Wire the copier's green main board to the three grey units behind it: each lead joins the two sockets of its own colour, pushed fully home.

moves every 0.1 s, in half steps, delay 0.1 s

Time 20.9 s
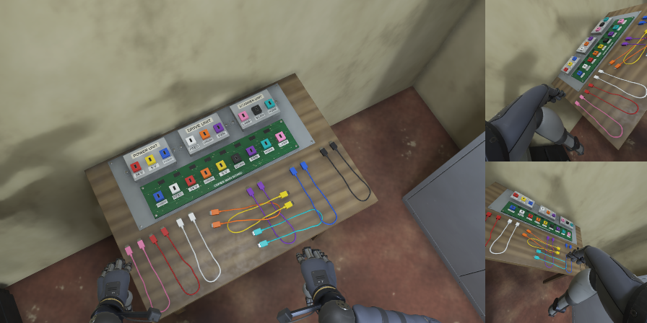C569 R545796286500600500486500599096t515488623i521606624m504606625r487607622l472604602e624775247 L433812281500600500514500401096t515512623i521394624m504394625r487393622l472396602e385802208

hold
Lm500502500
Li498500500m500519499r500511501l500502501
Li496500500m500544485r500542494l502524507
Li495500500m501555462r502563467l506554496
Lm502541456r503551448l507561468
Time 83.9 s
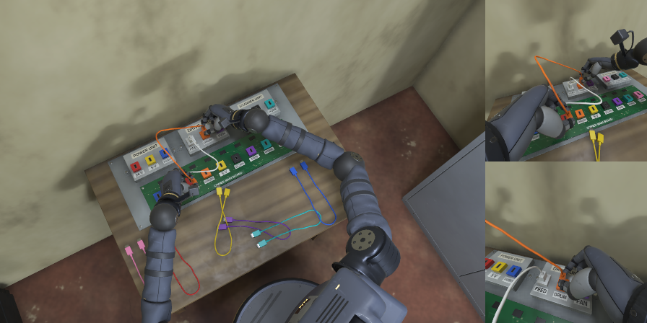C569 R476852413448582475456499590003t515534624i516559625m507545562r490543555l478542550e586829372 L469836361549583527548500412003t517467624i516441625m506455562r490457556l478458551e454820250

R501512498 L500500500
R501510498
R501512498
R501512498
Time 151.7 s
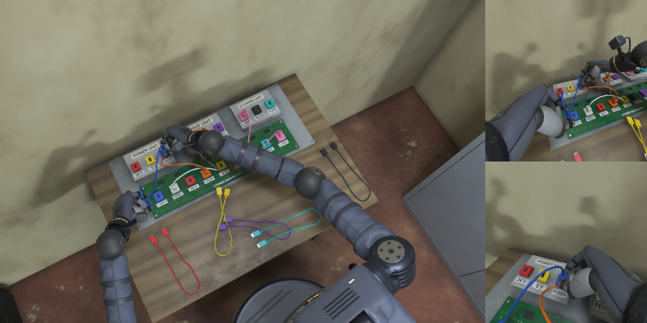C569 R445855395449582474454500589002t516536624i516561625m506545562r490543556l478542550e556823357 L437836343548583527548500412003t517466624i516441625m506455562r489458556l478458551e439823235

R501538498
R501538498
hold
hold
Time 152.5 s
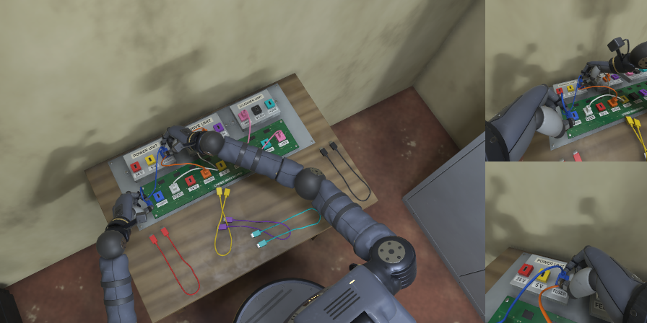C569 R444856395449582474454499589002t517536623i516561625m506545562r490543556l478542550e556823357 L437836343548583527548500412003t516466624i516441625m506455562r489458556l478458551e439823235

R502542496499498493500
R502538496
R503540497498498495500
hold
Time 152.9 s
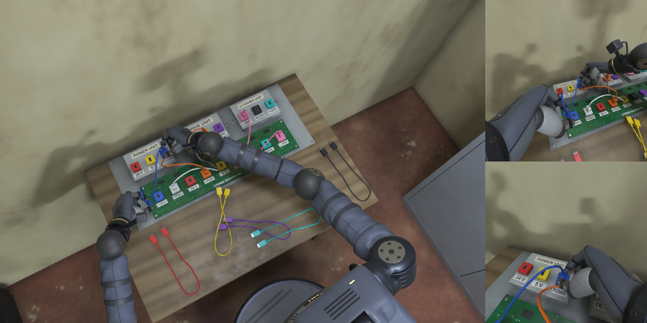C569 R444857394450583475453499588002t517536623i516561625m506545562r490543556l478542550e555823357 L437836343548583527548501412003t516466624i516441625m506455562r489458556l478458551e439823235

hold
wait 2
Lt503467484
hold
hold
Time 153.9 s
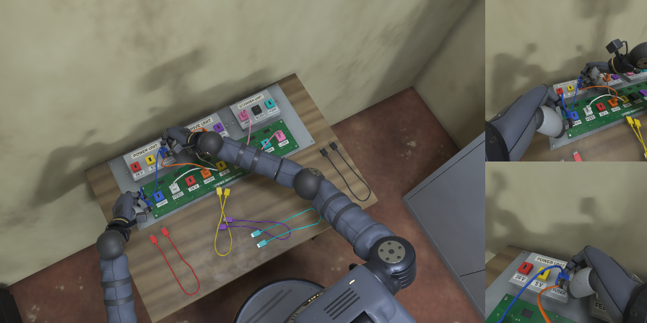C569 R444856394451584475453499588002t517536623i516561625m506545563r490543556l478542551e555823357 L437836343548583527548500412003t516466624i516441625m506455562r489458556l478458551e439823235

R501506498t498491501i499505500m500499506r500498505l501497508 L499500502498500504500
R504502500t498491501i499506500m500500504r500499504 L502500501498498504500
R507494503i499505500m500500502r500500502 L501500503498498504500
R514478508t500497500m500500502r500500502 L500502504498500505500
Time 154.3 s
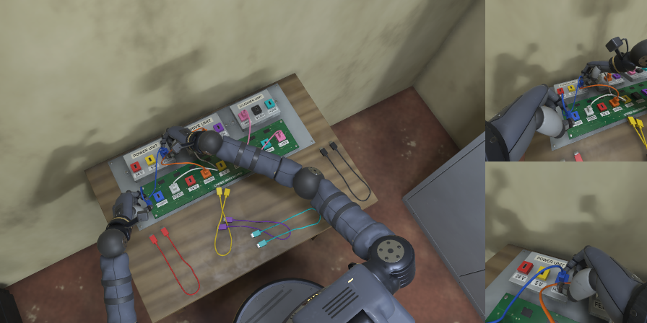C569 R445856394452584474453501588012t515527624i515566625m507543570r490541562l479539558e555822357 L437836344546585526549501413003t516466624i516441625m506455562r489458556l478458551e439823235

R521464512t501500500i500500501m500500502r500500502l500500501e523488521 L503502508498500505500
R525446513t500501500i500499500m500500502r500500502 L504502511498498505500
R523432512m500500502r500500502 L504502515498498505500
R516418507 L504504515
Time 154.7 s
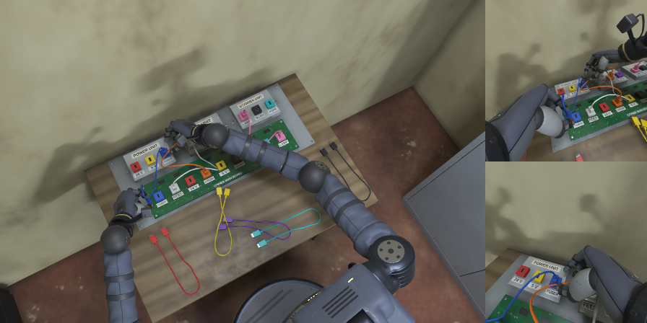C569 R449847397452584474453501588013t515527624i515567625m507543572r490541565l478539560e559820361 L437836346543587525549501413003t516466624i516441625m506455562r489458556l478458551e439822237

R507406503m500501502 L504506515498500504500
R503402499 L502504514498500505500
R504406491499498502500 L503504517498498505500
R513420475e511470516 L503504517498498505500
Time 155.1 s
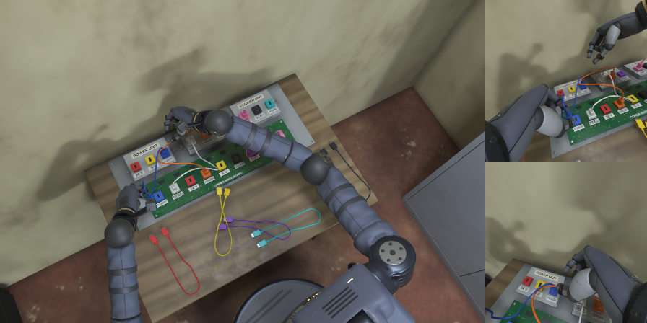C569 R451826397452584474453501588013t515527624i515567625m507544574r490541566l478539560e560812365 L437837349540589524550501413003t516466624i516441625m506455562r489458556l478458551e440822241

R525440459 L504504515
R537466437 L504504515500500504500
R543488423500500500500 L504506515499498506500
R548510423 L504512515498498505500
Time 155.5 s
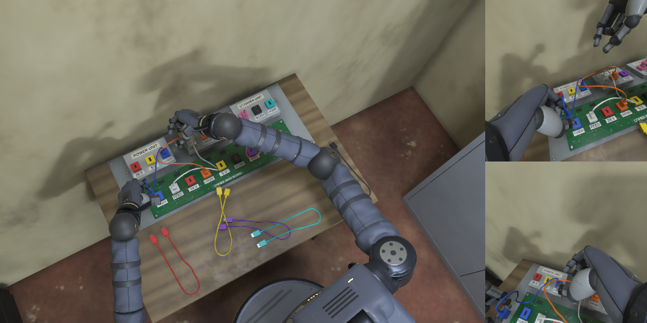C569 R457815386451583474452500588013t515527624i515567625m507544575r490541566l478539560e564810368 L438839353536590523550502414003t516466624i516441625m506455562r489458556l478458551e441821244

R549528430 L503524517498500505500
R547546438500498500500 L503540517498500504500
R545558448 L502552514499498502500
R542562455e551540494 L502554510
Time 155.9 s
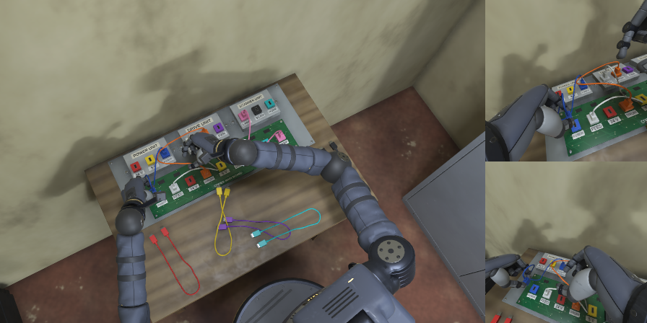C569 R468822372451583474452499588013t515527624i515567625m507544575r490541566l478539560e574819368 L439845357533592522551502414003t516466624i516441625m506455562r489458556l478458551e442823247

R539556462 L502548505499500502500
R527540473 L501532503
R516524483 L500518500
R509512491 L500508500
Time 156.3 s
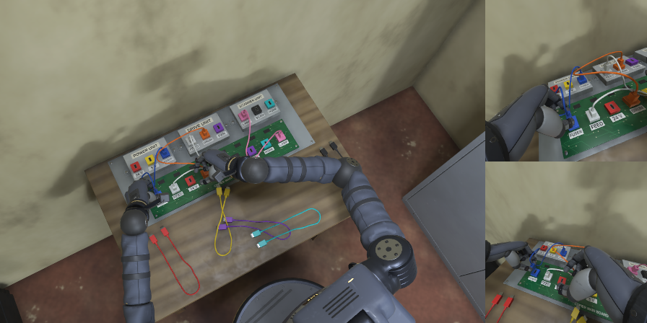C569 R475832364451583474452499588013t515527624i515567625m507544575r490541566l478539560e584826367 L439854358533592521551502414003t516466624i516441625m506455562r489458556l478458551e445826248

L500502500
hold
R500500500499500502500
hold
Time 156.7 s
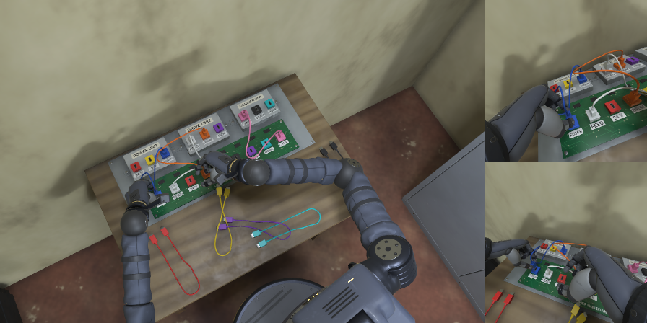C569 R476833364451583474452500588013t515527624i515567625m507544575r490541566l478539560e585827366 L439855358533592521551502414003t516466624i516441625m506455562r489458556l478458551e445827248

hold
hold
L500508500
L500514500
L502516501
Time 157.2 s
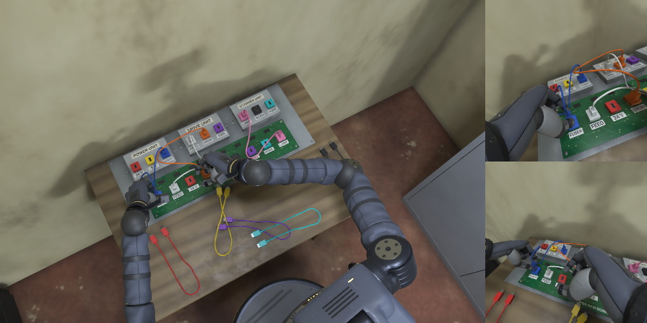C569 R476833364451583473452500588013t515527624i515567625m507544575r490541566l478539560e585828366 L439856358533592521551502414003t516466624i516441625m506455562r489458556l478458551e445827248

L502514501
L500514500
L499510497
L501510498
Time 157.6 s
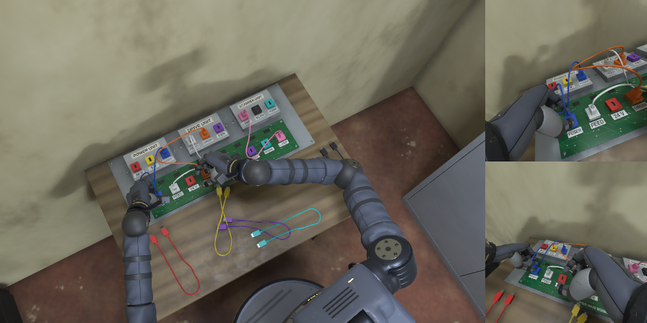C569 R476833364451583473452499588013t515527624i515567625m507544575r490541566l478539560e585828366 L439858358533592522551502414003t516466624i516441625m506455562r489458556l478458551e446828248

L501512498
hold
hold
hold
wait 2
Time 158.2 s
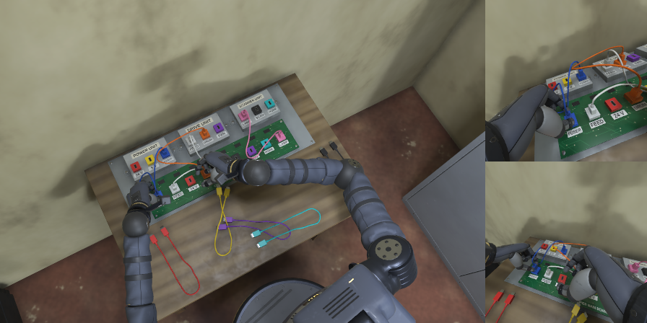C569 R476833364450583473452499588013t515527624i515567625m507544575r490541566l478539560e585828366 L439859358532592522551503414003t516466624i516441625m506455562r489458556l478458551e446829247

L499516497499500497500
L499522497498498495500
L498526495
L500530496497500497500
L500532496
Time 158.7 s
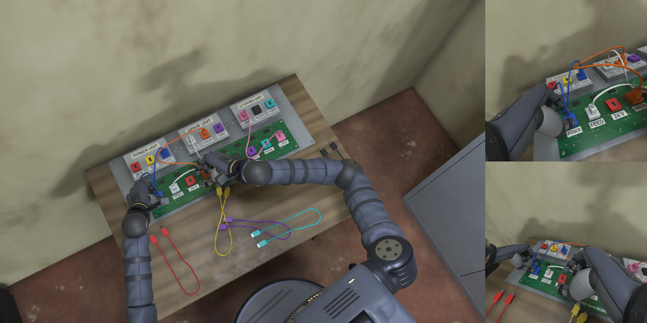C569 R476833363450583473452499588013t515527624i515567625m507544575r490541566l478539560e585828366 L439859358534591523552502414003t516466624i516441625m506455562r489458556l478458551e446829247

L502530496
L501530494
hold
R497502503
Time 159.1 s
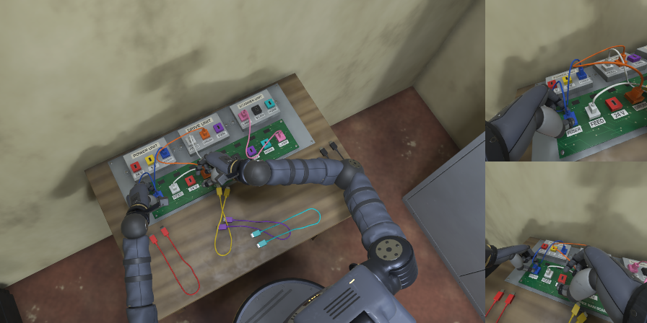C569 R476833363450583474452499588013t515527624i515567625m507544575r490541566l478539560e585828366 L439861358535591524551503414003t516466624i516441625m506455562r489458556l478458551e446830247

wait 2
R497500501502496496500 L501518498t501482494i503518493
R496500498504492495500 L500508500t500501500i500501500
R495502496506486492500 L500506500t500501500i499499500
R499500493510482487500 L500506500t500502500i499497500
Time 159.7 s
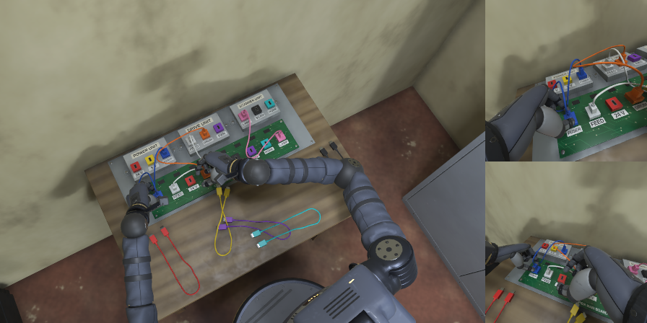C569 R476833363453584473449499586013t515527624i515567625m507544575r490541566l478539560e585827367 L439860358535591523552501414004t517467624i517440625m506455562r489458556l478458551e446829247

R500498489513478486500 L497500497t500503500i500497500
R499498487515474487500 L494490495t500505500i500495500m500500502r500501502l500501501
R499498487515474487500 L486476492500504500500t499505500i499496500m500503504r501503503l501503503
R499500487515474487500 L479462488501510503500t499503500m500501508r500501506l500501504e483474494
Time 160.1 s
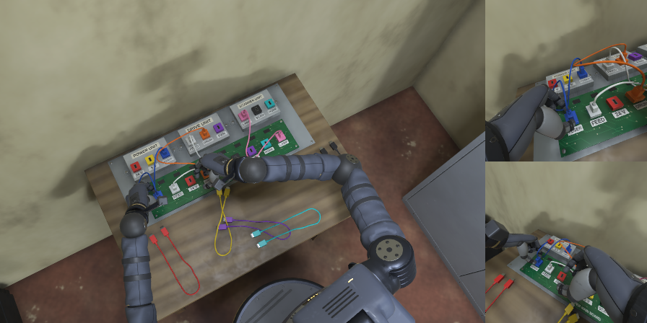C569 R476833361466590475435497576013t515527624i515567625m507544575r490541566l478539560e582823368 L438860357535591522552500414010t516471624i516436626m506455563r489458556l478458551e446829247

R499500487516472489500 L476446485504518506500m500502508r500501504l501501503
R501498487517472490500 L480434482505526509500t499500500m500499507r500500503l501500506
R501498487517472492500 L488424484505530509500m500499503r500500502
R502500486517472492500 L495422482506532511500m500499502r500500502
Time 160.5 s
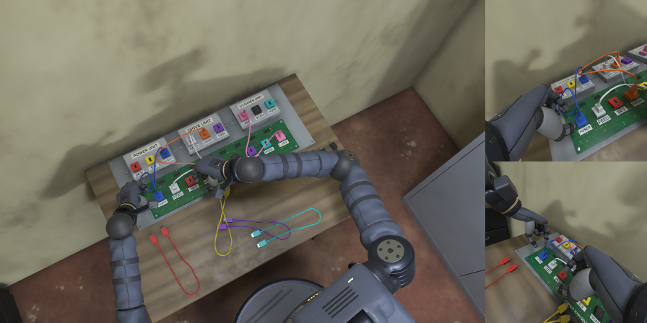C569 R477833359479596481421495561013t515527624i515567625m507544575r490541566l478539560e580819370 L434849354534592519540504408013t515474624i515433626m506457572r490460562l479461556e442823246

R501500487518474493500 L502438481509534515500r500500502
R500498485518472495500 L504460480509532515500r500500502
R500498485517472497500 L505482478511530516500r500500502
R502500486517474497500 L505498478511530516500m500500501
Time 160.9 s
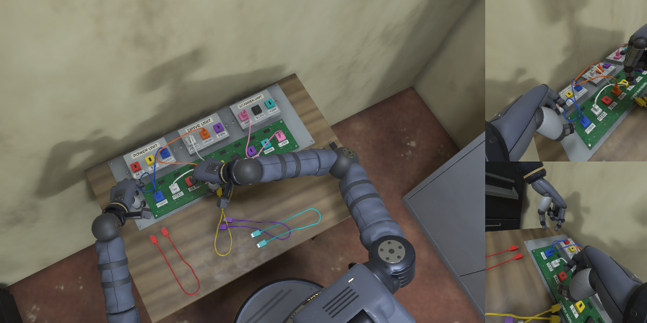C569 R477833356487599490409492541013t515527624i515567625m507544575r490541566l478539560e579816371 L433836350529594517515513402014t515473624i515433626m506456574r490460565l479461559e439818244

R504502486519474497500 L505508478512530516500
R504500486521472498500 L506508476514530517500
R502498486520474500500e504486506 L508508477513528519500
R503500484520474500500 L508506477514526522500
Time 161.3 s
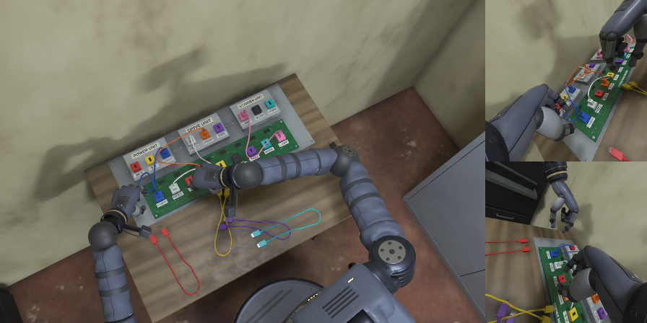C569 R478833353490599503403490520013t515527624i515567625m507544575r490541566l478539560e579814371 L434836345520596520490522403014t515473624i515433626m507457574r490460566l479460559e439820239

R505502485522474501500 L506508476514524522500
R503500484521474503500 L506508476514522522500
R504500486523476503500 L506508476515522524500
R504500486523478503500 L508508477516520527500
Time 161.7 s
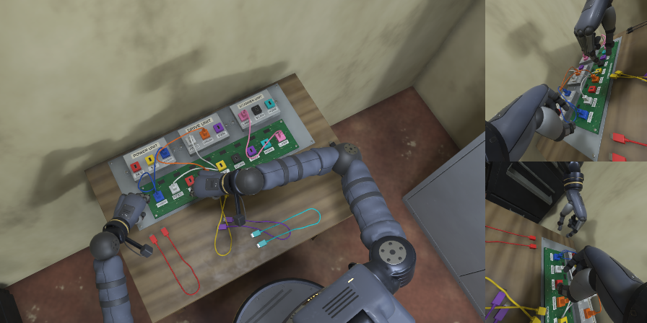C569 R478833350487598516401487498013t515527624i515567625m507544575r490541566l478539560e580812372 L435838340508596528468529410014t515473624i515433626m507457574r490460566l479460559e439823233

R505500485523478503500 L508508477515520526500
R505502485524478504500 L508508477515518526500
R505502485524478504500 L507510475516516529500
R505502485525478507500 L507510475516516529500
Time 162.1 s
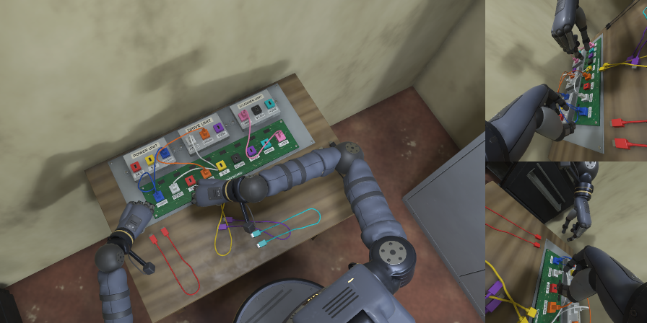C569 R479833348480593531403486479013t515527624i515567625m507544575r490541566l478539560e581811373 L436839335493592539448531420014t515473624i515433626m507457574r490460566l479460559e439825225

R505502485525480507500 L508508477516514529500
R505504485526482505500 L508510477515514531500e502500457
R502504486528484506500 L508510477512512532500
R496508485527484508500 L506510476513510530500
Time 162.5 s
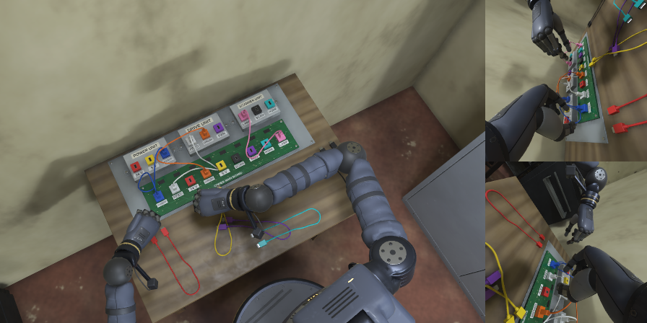C569 R480834345470584545409488461013t515527624i515567625m507544575r490541566l478539560e583811373 L437841331477583551433525430014t515473624i515433626m507457574r490460566l479460559e440826215

R481522485528484506500 L508518477512510532500
R463536484530486507500 L508526477511510534500
R452552485530488507500 L505544478512508532500
R448566488527488508500 L504558480510506531500
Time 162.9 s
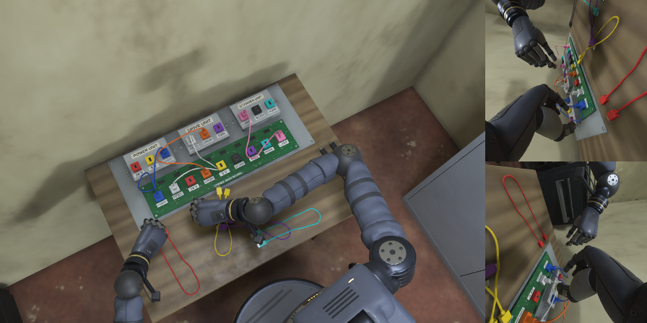C569 R475838342460570558414493449013t515527624i515567625m507544575r490541566l478539560e580815371 L438844326462570561423513437014t515473624i515433626m507457574r490460566l479460559e442827206

R458568490522490505500 L505564485508506526500
R475560493515494505500e487530481 L506562487505504518500
R485544495509496504500 L504548491502502510500
R492528499504498502500 L502530495
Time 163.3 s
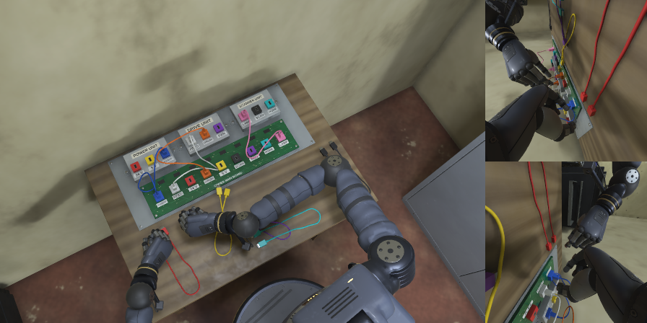C569 R466851340453558566418499442013t515527624i515567625m507544575r490541566l478539560e574823366 L439857322453557567419502441014t515473624i515433626m507457574r490460566l479460559e446830199

R496514498 L502514496499500502500
hold
R502500501500500500500 L500500500500500500500
R502500501
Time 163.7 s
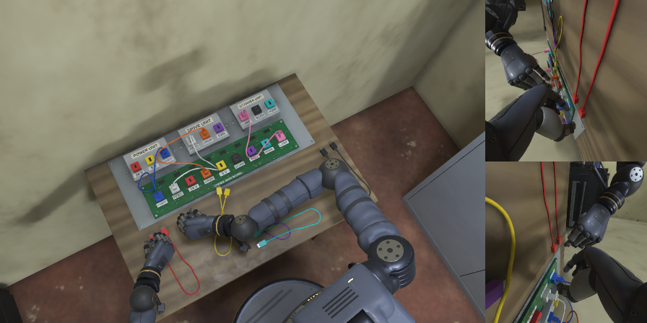C569 R464855340451556567419500441013t515527624i515567625m507544575r490541566l478539560e574825365 L439861321452556567419500442014t515473624i515433626m507457574r490460566l479460559e447831198

hold
hold
L500506500
L502516501
L502526501
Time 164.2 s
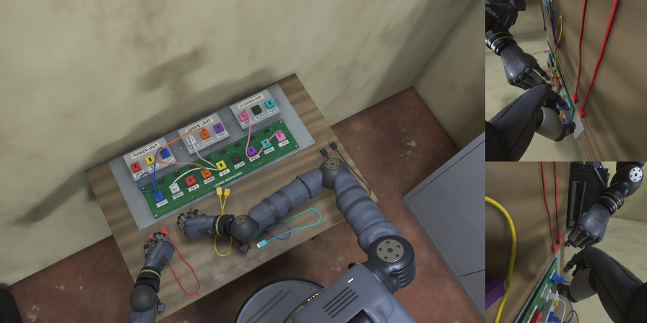C569 R465855340451556567419500441013t515527624i515567625m507544575r490541566l478539560e574825365 L439862321452556567419500442014t515473624i515433626m507457574r490460566l479460559e447831198

L499530502
L500526500
L500520500
L500510500
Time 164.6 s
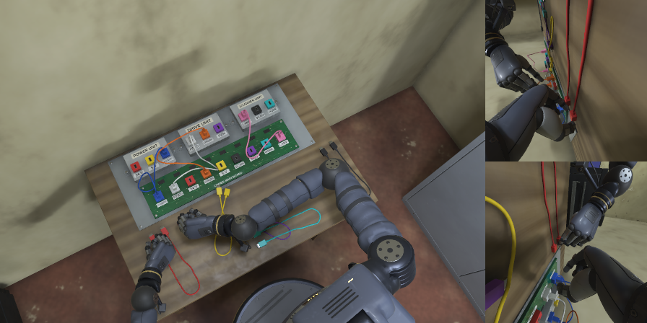C569 R464855340452556567419500441013t515527624i515567625m507544575r490541566l478539560e574825365 L439868322452556567419500442014t515473624i515433626m507457574r490460566l479460559e448833198

hold
hold
Lt500496500i500506500
hold
Lt500496500i500506500
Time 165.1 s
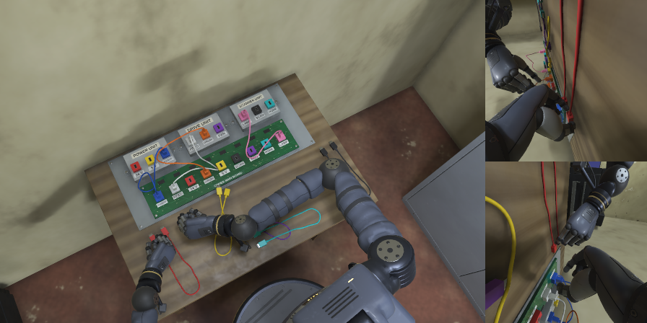C569 R465855340451556567419500441013t515527624i515567625m507544575r490541566l478539560e574825365 L439869322452556567419500442012t515473624i515434626m507457574r490460566l479460559e448833199

Lt500496500i501506500
Li501506500
Lt500496499i501507498
Lt502482494i503519492m500500497r500500498l500500498
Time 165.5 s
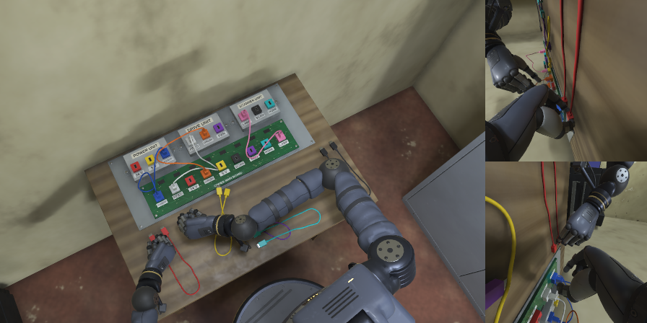C569 R465855340451556567419500441013t515527624i515567625m507544575r490541566l478539560e574825365 L439869322452556567419500442006t515469625i516440626m506456574r490460566l479460559e448833199

Lt504469486i506530484r500500497
Lt505465483i507532482m500500497l501500497
Lt504464483i507533482m500500497r500500497
Lt504465484m500500497r500500497l501500498
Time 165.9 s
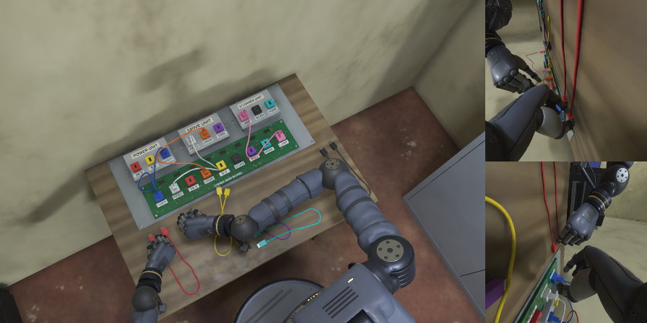C569 R465855340451556567419500441013t515527624i515567625m507544575r490541566l478539560e574825365 L439869322452556567419500442003t515468624i516442625m507456572r490460563l479460557e448833199

Lm500500497l500500498
Lm500500497r500500497l500500498
L500496500
L500490500m500500497r500499497l500499498
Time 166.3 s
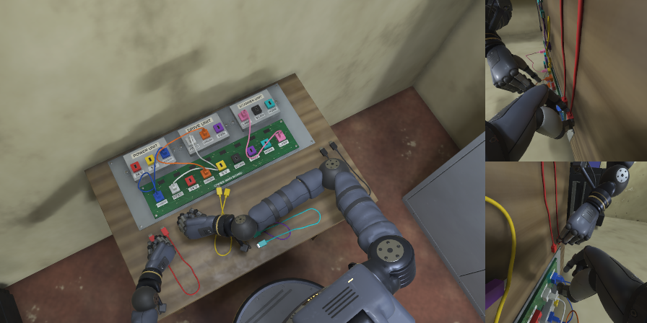C569 R465855340451556567419500441013t515527624i515567625m507544575r490541566l478539560e574825365 L439869322452556567419500442003t515468624i516442625m507456568r490460560l479460555e448833199

R495502498 L497482497
R485506489 L490476493m500500497l500499498
R470510478 L478474486
R456516467 L465476476m500499498r500499499
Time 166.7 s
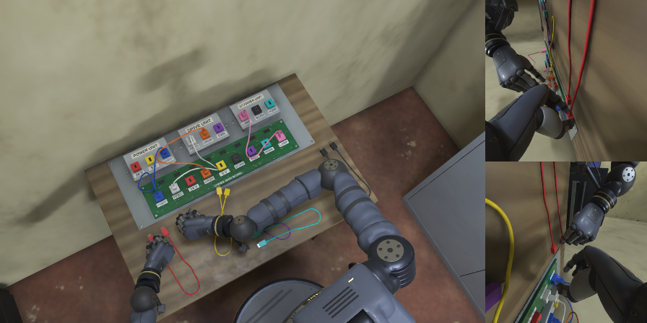C569 R463856339451556567419500441013t515527624i515567625m507544575r490541566l478539560e572825364 L438866321451556567419500442003t515468624i516442625m507456565r490459557l479459552e447831198

R447520461 L457480468
R445520460 L456484467l500499499
R456516467 L464490473r499499499
R470510478 L475494482
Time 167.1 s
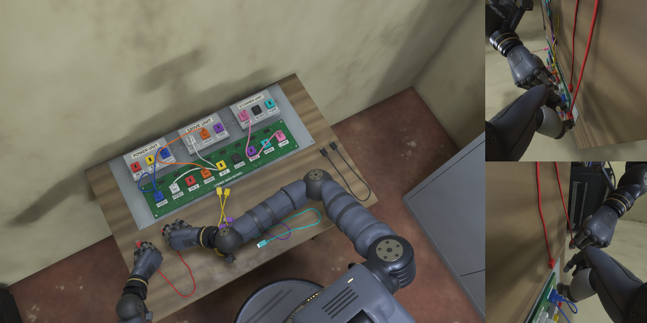C569 R452860331452556567419500441013t515527624i515567625m507544575r490541566l478539560e561829357 L429861315452556567419500442004t515468624i516442625m507455563r490459557l478459551e445825193

R485504489 L486498492
R495502496 L495498498
hold
hold
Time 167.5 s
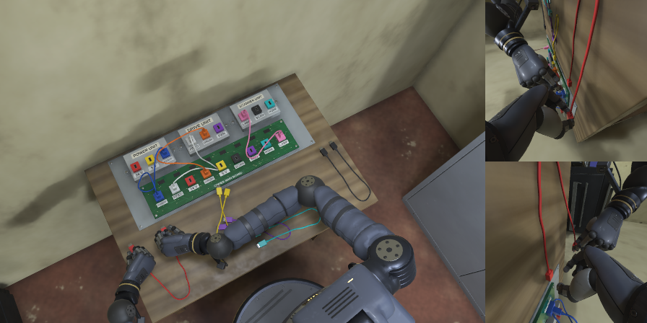C569 R448861328452556567419500441013t515527624i515567625m507544575r490541566l478539560e557830353 L426860312452556567419500442004t515468624i516442625m507455563r490458556l478458551e445824191

hold
hold
R500508500500504500500
R500516500500510500500
R497526501502514501500e489516480
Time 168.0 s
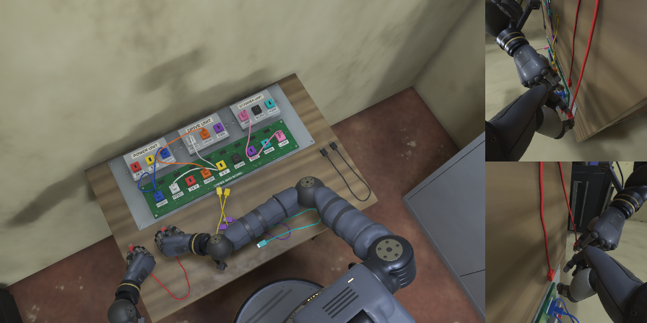C569 R448863328453556568418500443013t515527624i515567625m507544575r490541566l478539560e557831353 L426860312452556567419500442004t515468624i516442625m507455563r490458556l478458551e445824191

R497530501502516501500 Lt506465483r500499500
R498528499500510500500
R500520500
hold
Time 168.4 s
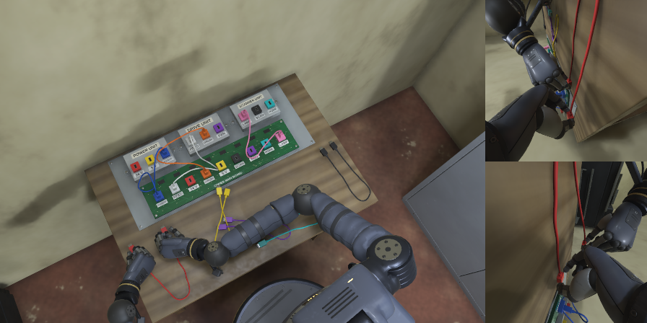C569 R447869328459556572413500451013t515527624i515567625m507544575r490541566l478539560e555835348 L426860312452556567419500442004t516467624i516442625m507455563r490457556l478458551e445824191

hold
R500500500t500504500i500497500
Rt500505500i500496500
Rt500505500i500496500
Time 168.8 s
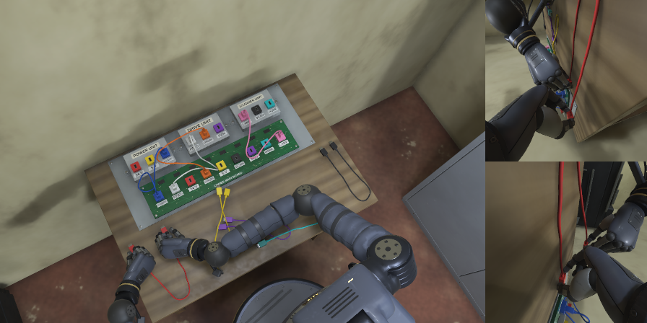C569 R447869328459556572413500451011t515529624i515566625m507544575r490541566l478539560e555835348 L426860312452556567419500442004t516467624i516442625m507455563r490457556l478458551e445824191

Rt500504500i500496500
Rt500504500i500496500
Rt500504500i501495500
Rt501507498i501493498m499500499
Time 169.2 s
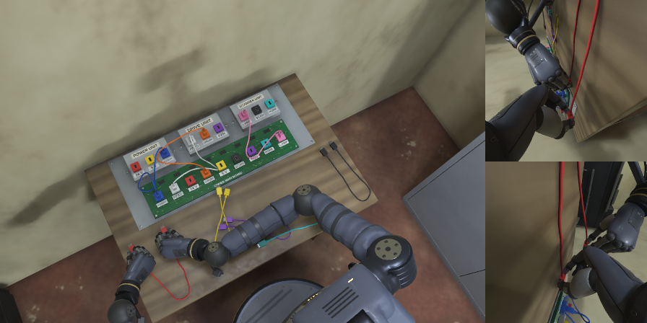C569 R447869328459556572413500451005t515533625i515562626m507544575r490541566l478539560e555835348 L426860312452556567419500442004t516467624i516442625m507455563r490457556l478458551e445824191

Rt502520492i503481492m500500497r500500498l501501498
Rt504532485i506470485r500500497
Rt504534483i506468483m500500497l501500497
Rt504534483i507467483m500500497r500500497l500500497
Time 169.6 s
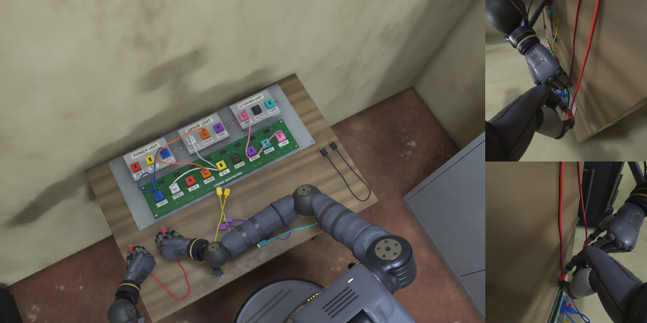C569 R447869328459556572413500451002t515535624i516560625m507544572r490541564l479540558e555835348 L426860312452556567419500442004t516467624i516442625m507455563r490457556l478458551e445824191

Rm500500497r500500497
Rm500500497l500500498
Rm500500497r500500497l501501498
hold
R500498500m500500497r500501497l500501498 L500498500
